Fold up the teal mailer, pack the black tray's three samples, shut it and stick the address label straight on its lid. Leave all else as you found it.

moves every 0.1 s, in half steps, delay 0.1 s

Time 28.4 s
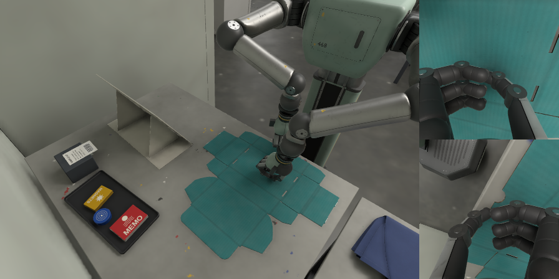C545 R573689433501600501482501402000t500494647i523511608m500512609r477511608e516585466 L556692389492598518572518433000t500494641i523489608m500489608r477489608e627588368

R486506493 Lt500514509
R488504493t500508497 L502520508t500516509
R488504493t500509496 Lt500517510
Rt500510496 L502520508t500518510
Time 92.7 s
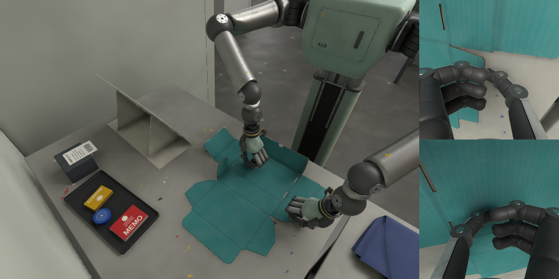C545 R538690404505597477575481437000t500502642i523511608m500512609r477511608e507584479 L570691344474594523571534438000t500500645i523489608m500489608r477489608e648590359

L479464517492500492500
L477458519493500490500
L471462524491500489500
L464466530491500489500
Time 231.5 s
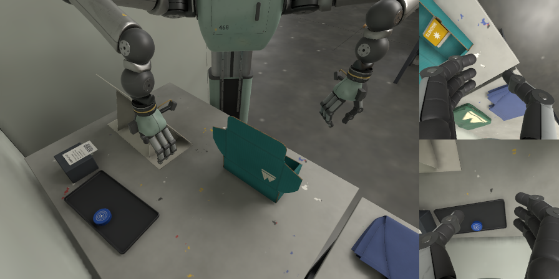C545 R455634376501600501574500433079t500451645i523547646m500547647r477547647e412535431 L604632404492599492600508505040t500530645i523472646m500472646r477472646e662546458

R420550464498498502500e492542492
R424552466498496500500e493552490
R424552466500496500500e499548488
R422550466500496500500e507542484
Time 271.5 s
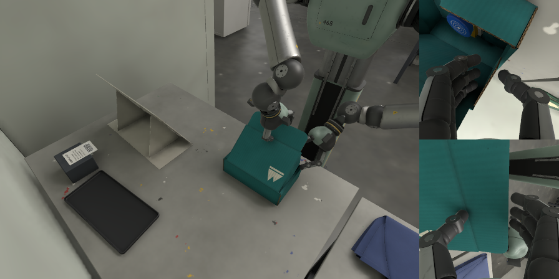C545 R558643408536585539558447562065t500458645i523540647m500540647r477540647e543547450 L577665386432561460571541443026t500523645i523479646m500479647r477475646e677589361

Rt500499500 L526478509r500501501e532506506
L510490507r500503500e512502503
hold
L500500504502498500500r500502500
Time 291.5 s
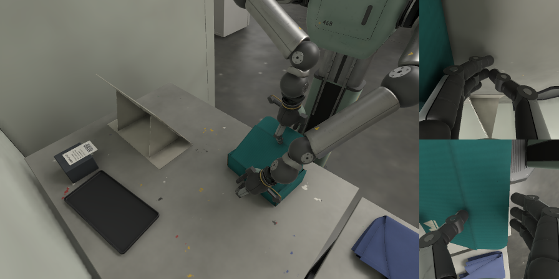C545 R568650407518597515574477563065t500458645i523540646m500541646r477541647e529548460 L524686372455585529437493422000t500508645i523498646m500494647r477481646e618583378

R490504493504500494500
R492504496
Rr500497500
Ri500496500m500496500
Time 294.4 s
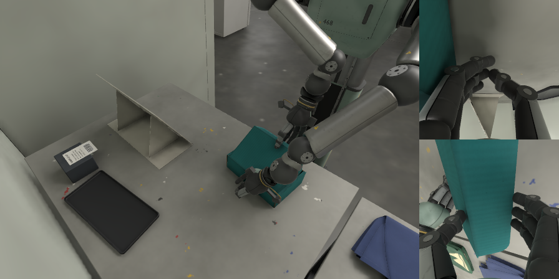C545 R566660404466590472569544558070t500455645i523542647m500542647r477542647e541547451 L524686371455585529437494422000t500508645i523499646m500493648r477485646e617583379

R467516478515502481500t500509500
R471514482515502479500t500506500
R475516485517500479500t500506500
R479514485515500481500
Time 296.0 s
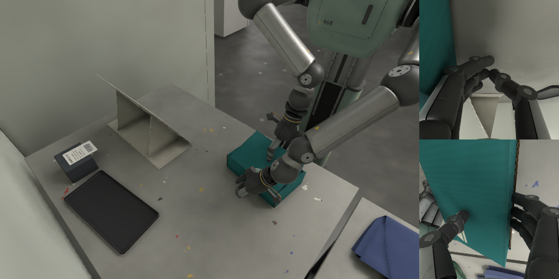C545 R560668399482597485575523562064t500459645i523540646m500540647r477540646e534555455 L524685371455584529437493422000t500508645i523498646m500494647r477484646e618583378

Rt500490500i500506500m500506500r500507500 Lm500503499
Rt500485500i500511500m500511500r500512500
Rt500483499i500514500m500514500r500513500
Rt500491500i500510500m500509500r500508500
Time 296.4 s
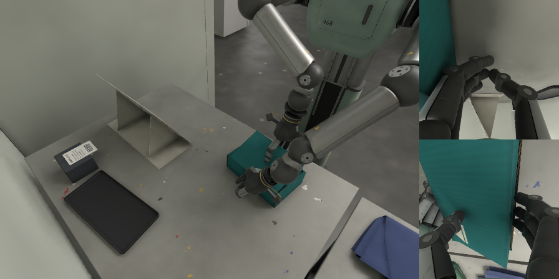C545 R559669399482597486575523562080t500450645i523547647m500547647r477548647e534555455 L524686371455584529437493422000t500508645i523498646m500493647r477483646e618583378

Rt500498500i500504500m500504500r500503500
Rt500502500
Ri500499500m500499500
R502502502502500498500
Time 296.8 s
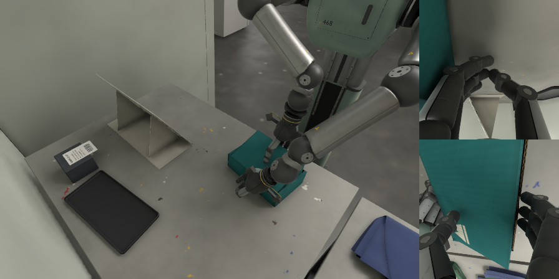C545 R560669399483597486575523562092t500445645i523554647m500554647r477553647e534555455 L524686372455585529437493422000t500508645i523498646m500493647r477482646e618583378

R502508502504500494500
R502512502504500494500
R502510502504500494500
R502512502506500492500t500499500i500501500
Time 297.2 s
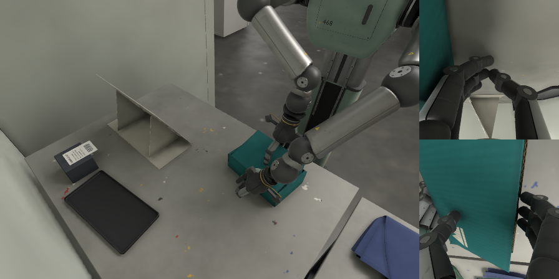C545 R560670399486598488576518563091t500445645i523554647m500553647r477553647e533556455 L524686372455585529437493422000t500508645i523498646m500493647r477482646e618583378

R502514502507500490500t500503500i500499500m500499500r500499500
R500512502509500488500t500507501i500497500m500497500r500497500
R500510504511500487500t500508501i500496500m500496500r500496500e502508498
R502510504513500485500t500499500i500500499m500501500r500501500
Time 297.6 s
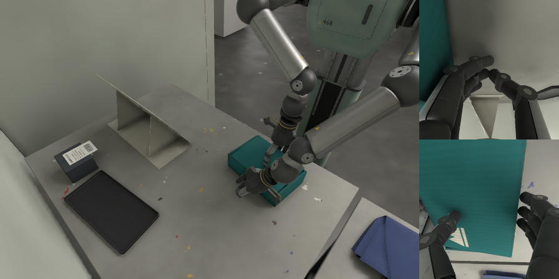C545 R560673399493600494577510563089t500446645i523553647m500552647r477552647e533558455 L524686372455584529437493422000t500508645i523498646m500493647r477482646e618583378

R502510504513500485500t500499500i500501500m500501500r500501500
R502508504509500488500r500502500
Rr500501500 Lr500499500
R500512502
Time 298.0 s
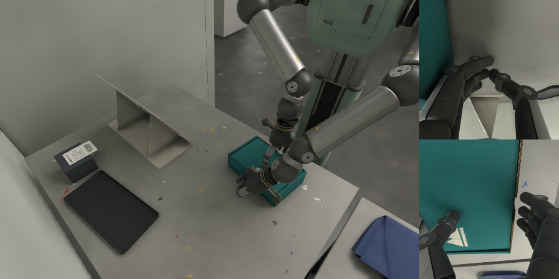C545 R560673399499600499577501564091t500445644i523553647m500553647r477553647e533559455 L524686372455584528437492422000t500508645i523498646m500493647r477482646e618583378

hold
Rt500502501m500499500
R502492502t500505501i500496500m500496500r500496500 L496490498500508500500t500502499i500496500m500500499r500497500
R502464504t500509501i500493500m500493500r500493500 L488476491500518500500t500513500i500484501m500489500r500492500
R494436506504506496500t500511500i500490500m500490500r500490500 L487458485498522500500t500522500i500479501m500479500r500489501
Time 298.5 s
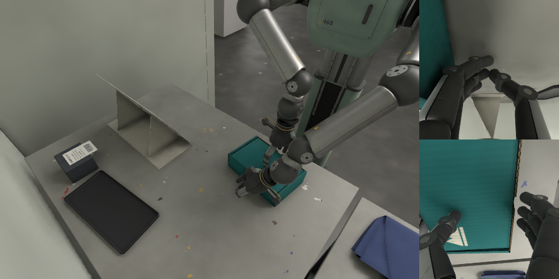C545 R560671399500600500577500564086t500447645i523552647m500551647r477552647e533559455 L524685371456584531434493425000t500509645i523496646m500493647r477481646e617583379

R487420513502516496500t500509500i500488500m500489500r500488500 L493446484498522502500t500522501i500476501m500483500r500490501
R475412521500532496500t500507500i500488500m500489500r500488500 L505438480500514502500t500516500i500483500m500484499
R462408528498548496500t500505500i500495500m500495500r500495500 L519434477500506500500
R452408531498556496500t500505500i500495500m500495500r500495500e453458559 L529436474r500498500
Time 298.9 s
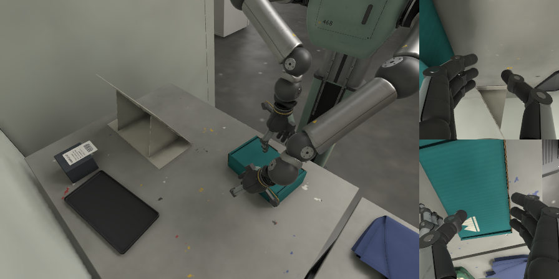C545 R556654402502600500587498549065t500456645i523539647m500539647r477539647e528550461 L523674366460584536425492434038t500530645i523473647m500474647r477471647e614578381

R450408531498558494500t500502500e459456562 L536438470498498498500m500497500
R452414529498560494500t500505499i500493499m500493499r500493499 L548450471494496498500
R454420528498564494500t500501500i500498500m500499500r500499500e471468554 L560462471492494498500
R459432522500564496500t500502500m500499500r500499500e483462545 L568474474490492495500e558468465
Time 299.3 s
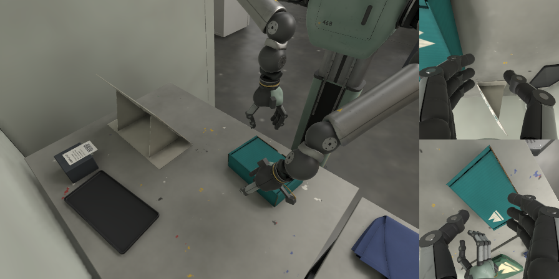C545 R545635408506600496600494506057t500460645i523535646m500534646r477534646e517540475 L532662360460586532426491433044t500532645i523470647m500470646r477470647e623565372

R459438518500566496500t500502500m500502500r500502500e486470541 L574478472488490495500
R463446514498564494500m500501500e488478535 L574484472488490495500
R463450512498564496500r500501500e494470536 L574484470488490495500e560482473
R465454512498564496500e496474530 L572484472488490493500e561488479
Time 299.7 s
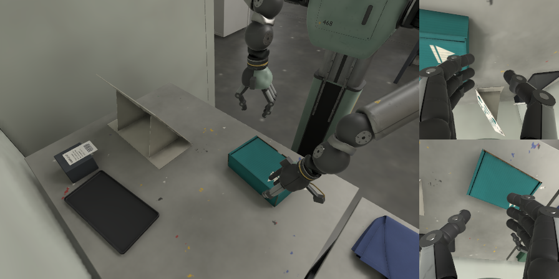C545 R536621411507599492590490458056t500462645i523535647m500535646r477535646e513533486 L547658353461590522431487428044t500532645i523470647m500470646r477469647e638557364

R465454512498566496500e498472530 L574484472488490493500
R465452512498566494500e498474528 L574482474488490495500
R465452510498564496500e497484526 L572484474488490495500
R465454512498564496500e503478524 L572484472488490495500e559498491
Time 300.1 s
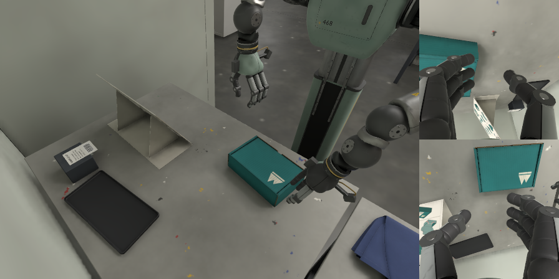C545 R528611413506599488558487420055t500462645i523535647m500535646r477535647e512526494 L563655347463592511437483424044t500532645i523470647m500470646r477469647e653553359

R465456512498564496500e505474522 L572484472488490493500e559502491
R477468509498544498500e503486512 L551488481492492496500e534498496
R492486504
R498498502500502500500
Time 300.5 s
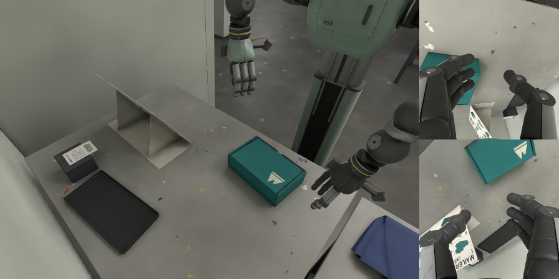C545 R522604415503599485524485404055t500462645i523535647m500535646r477535647e513522499 L576652341466594502441480422044t500532645i523470647m500470646r477469647e666551358

hold
hold
hold
R504498504
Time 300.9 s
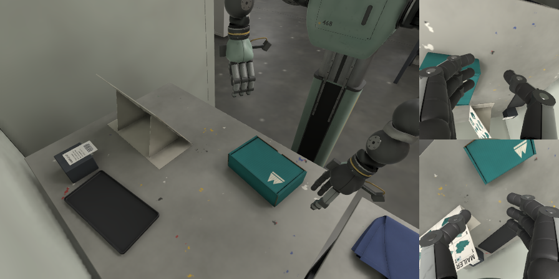C545 R521604415503599485524485404055t500462645i523535647m500535646r477535647e513522499 L575653341466594502441480422044t500532645i523470647m500470646r477469647e666551358

R504498504
hold
hold
hold
B503497500
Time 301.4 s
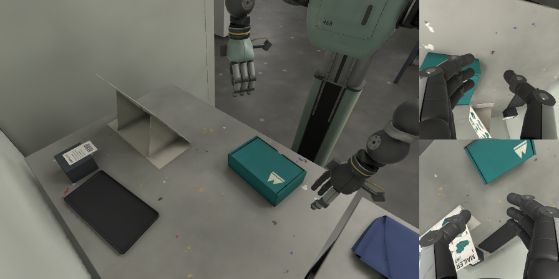C545 R522604415503599485524485404055t500462645i523535647m500535646r477535647e513522499 L576652341466594502441480422044t500532645i523470647m500470646r477469647e666551358

R502498504 B509491501
B517483503
B525476504
B532469505
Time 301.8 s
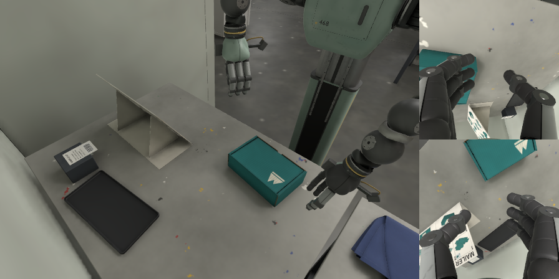C545 R516603414503599485525485404055t500462645i523535647m500535646r477535647e507522499 L570652341465594502442480421044t500532645i523470647m500470646r477469647e661551358

B538463505
B543459506
B545456507
B547455507
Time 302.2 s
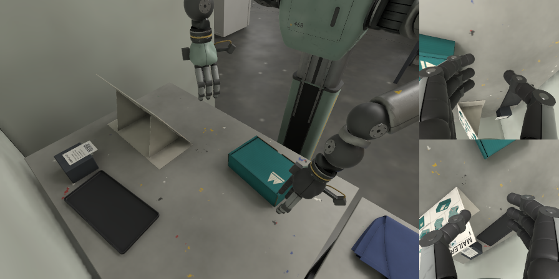C545 R492604411504599485526485405055t500462645i523535647m500535646r477535647e485522496 L548653338466594501443480420044t500532645i523470647m500470646r477469647e641551357

B547455507
B545457507
B542459507
B538463506
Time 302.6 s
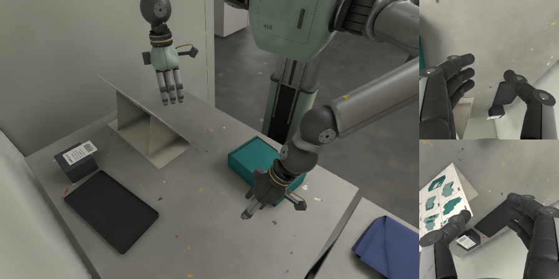C545 R466604406504599485528485405055t500462645i523535647m500535646r477535647e457522491 L523653335466594501445480419044t500532645i523470647m500470646r477469647e616551356

L506496502 B533468504
B526475503
B518482503
B509490502
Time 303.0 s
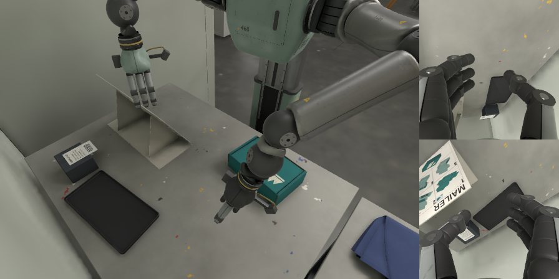C545 R448604403505599485529485406055t500462645i523535647m500535646r477535647e437522487 L506653333466594500446480418044t500532645i523470647m500470646r477469647e598551354

hold
hold
hold
hold
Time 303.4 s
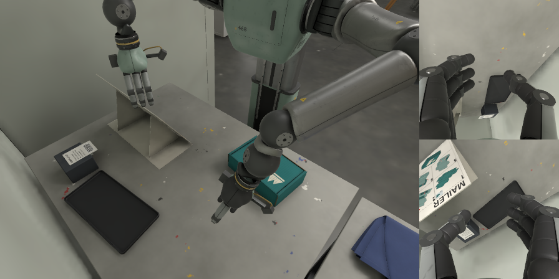C545 R448603403504599485530485406055t500462645i523535647m500535646r477535647e433522487 L506652333466594500446480418044t500532645i523470647m500470646r477469647e595551354

hold
hold
hold
hold
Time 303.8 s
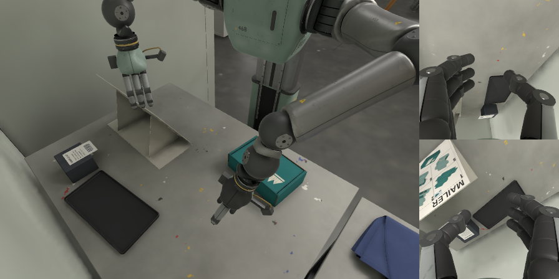C545 R447604402504599486530485406055t500462645i523535647m500535646r477535647e433522486 L505653332466594500446480418044t500532645i523470647m500470646r477469647e595551354

hold
hold
R458510508496520500500
R417520513494538502500
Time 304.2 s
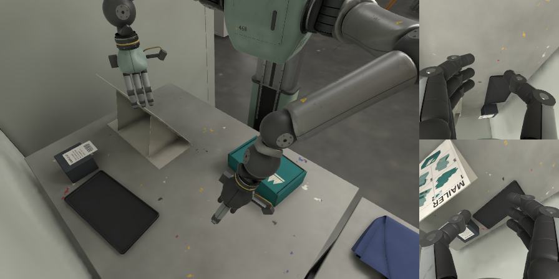C545 R447604403504599485528484405055t500462645i523535647m500535646r477535647e433522487 L506652332466594500446480418044t500532645i523470647m500470646r477469647e595551354

R401522519494544502500
R401520519492546502500
R405522519492546502500e483522521
R405522517492546502500
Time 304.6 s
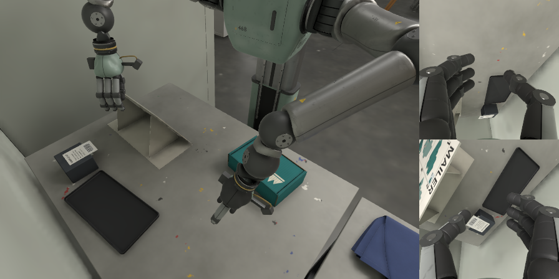C545 R425609405498598480494480402055t500462645i523535647m500535646r477535647e428528493 L505652332466594500446480418044t500532645i523470647m500470646r477469647e595551354

R407522515492544502500
R407526517492542500500
R409532521492540498500
R413542523490536495500
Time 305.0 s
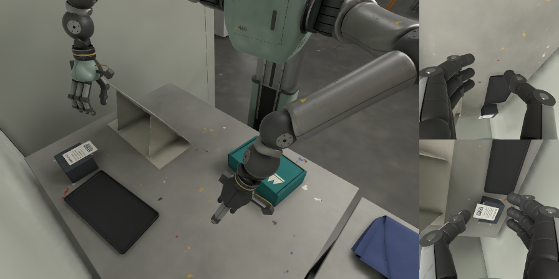C545 R403615408491597476463475411055t500462645i523535647m500535646r477535647e425533497 L506652332466594500446480418044t500532645i523470647m500470646r477469647e595551354

R420550526486530493500e485538519
R422558530484526493500
R428562532484520491500
R434568532485516489500
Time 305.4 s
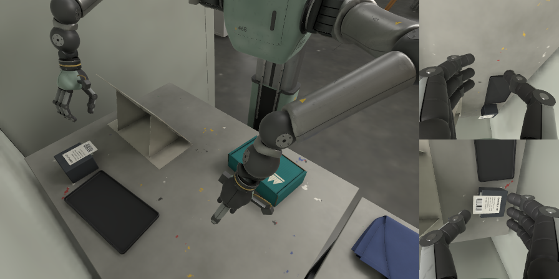C545 R385626413491595469442470424055t500462645i523535647m500535646r477535647e421542503 L506652332466594500446480418044t500532645i523470647m500470646r477469647e595551354

R446570529485512489500
R455574526486510491500
R475570515490506495500
R491570510494504500500
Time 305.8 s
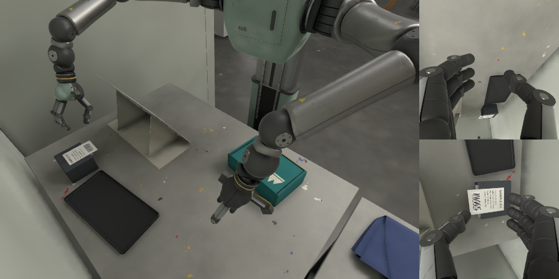C545 R373642418496592461434468433055t500462645i523535647m500535646r477535647e418554507 L505652333466594500446480418044t500532645i523470647m500470646r477469647e595551354

R500566504e499532488
R502560502498500502500
R504536500
hold
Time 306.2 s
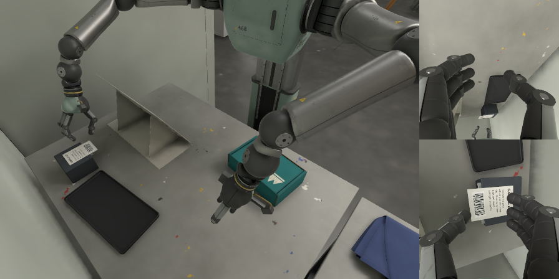C545 R373657419495591459433467434055t500462645i523535647m500535646r477535647e418561506 L506652332466594500446480418044t500532645i523470647m500470646r477469647e595551354

R502498500
hold
hold
hold
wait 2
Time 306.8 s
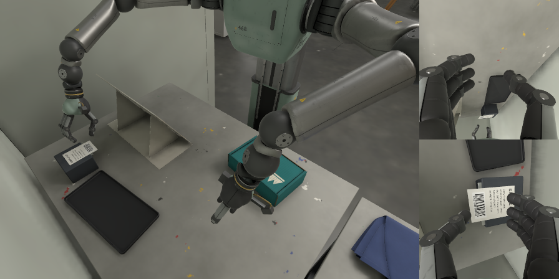C545 R373657419495591459433466434055t500462645i523535647m500535646r477535647e418562506 L506652332466594500446480418044t500532645i523470647m500470646r477469647e595551354

R502496500
hold
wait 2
R502520504
R502540506498500502500
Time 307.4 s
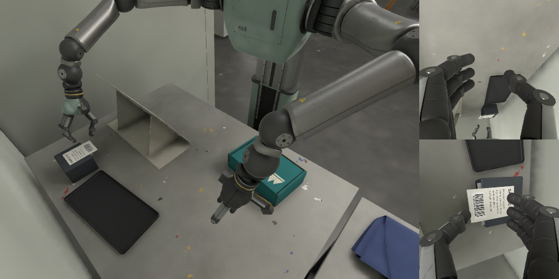C545 R373657418495591459433466434055t500462645i523535647m500535646r477535647e418562506 L506652332466594500446480418044t500532645i523470647m500470646r477469647e595551354

R502548506
R500544506498500504500
R502538506496500504500
R504532504496500506500
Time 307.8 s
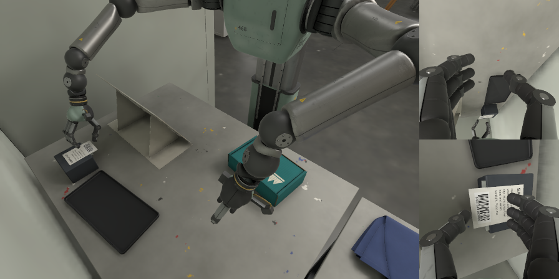C545 R372667419494590458434465434055t500462645i523535647m500535646r477535647e418568505 L505652332466594500446480418044t500532645i523470647m500470646r477469647e595551354

R502526502496500506500
R502524502496500504500
R502514502
R504504500498500502500
